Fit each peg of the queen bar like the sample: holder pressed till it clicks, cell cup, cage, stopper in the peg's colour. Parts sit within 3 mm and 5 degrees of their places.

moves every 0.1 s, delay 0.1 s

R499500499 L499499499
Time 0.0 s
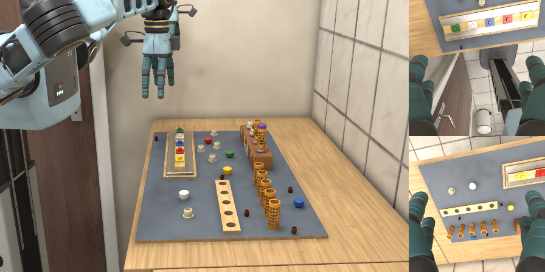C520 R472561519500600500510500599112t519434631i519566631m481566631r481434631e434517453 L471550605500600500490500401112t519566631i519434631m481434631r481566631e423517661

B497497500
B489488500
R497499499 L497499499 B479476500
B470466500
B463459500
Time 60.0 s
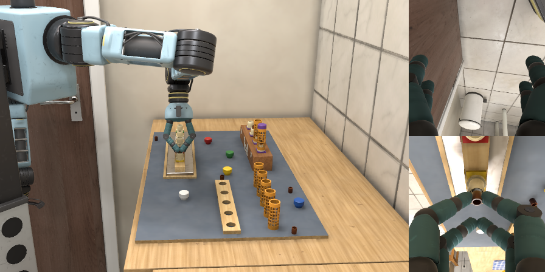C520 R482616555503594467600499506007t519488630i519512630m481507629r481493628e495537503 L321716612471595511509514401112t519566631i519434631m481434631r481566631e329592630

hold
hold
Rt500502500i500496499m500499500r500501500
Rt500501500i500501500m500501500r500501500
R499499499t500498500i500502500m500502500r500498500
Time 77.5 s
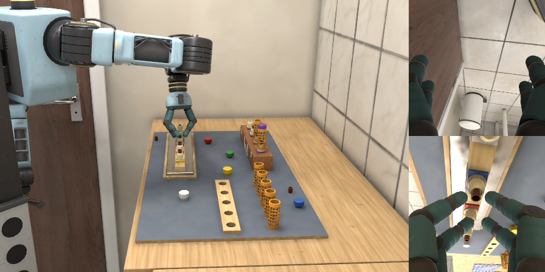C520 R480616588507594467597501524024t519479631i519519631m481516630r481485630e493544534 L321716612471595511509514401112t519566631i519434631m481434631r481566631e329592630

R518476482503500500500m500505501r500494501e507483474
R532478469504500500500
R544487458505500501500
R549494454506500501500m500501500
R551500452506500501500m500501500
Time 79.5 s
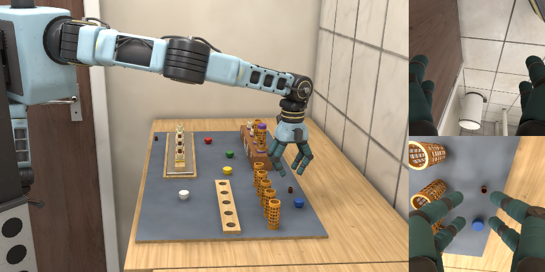C520 R557616521499600498597501524031t519477631i519523631m481523631r481477631e491540490 L321716612471595511509514401112t519566631i519434631m481434631r481566631e329592630

R504520496
hold
hold
hold
hold
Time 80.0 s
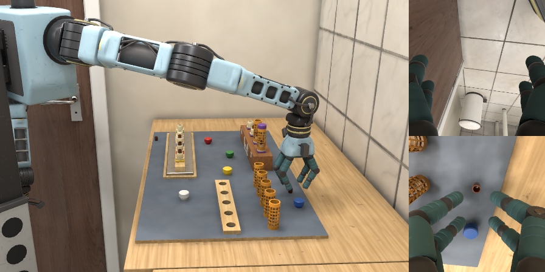C520 R561625518500600500597500524031t519477631i519523631m481523631r481477631e492543495 L321716612471595511509514401112t519566631i519434631m481434631r481566631e329592630

hold
hold
R498498501
R498498501
R498498501
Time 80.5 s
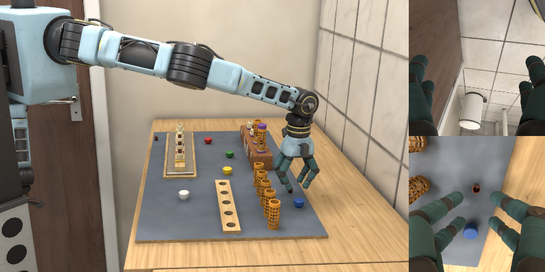C520 R561625518500600500597500524031t519477631i519523631m481523631r481477631e492543495 L321716612471595511509514401112t519566631i519434631m481434631r481566631e329592630

hold
hold
R498510500t500512500i500489500m500489500r500511500
R498519500e502506510
R498520500t500502499i500496499m500496499r500504499
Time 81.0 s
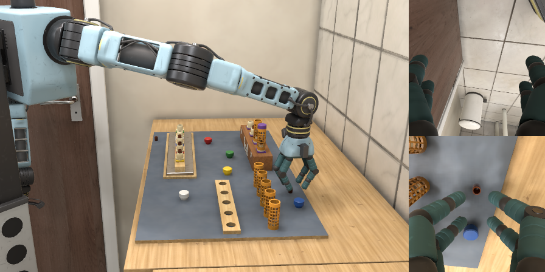C520 R560626519500600500597500524020t519483631i519519631m481519631r481482631e492544495 L321716612471595511509514401112t519566631i519434631m481434631r481566631e329592630

R499512501t500505498i500491497m500491497r500510497
Rt500502500i500499500m500498500r500502500
Rt500506499i500494499m500494499r500506498
Rt500505498i500494498m500495498r500505498
Rt500505498i500493497m500495498
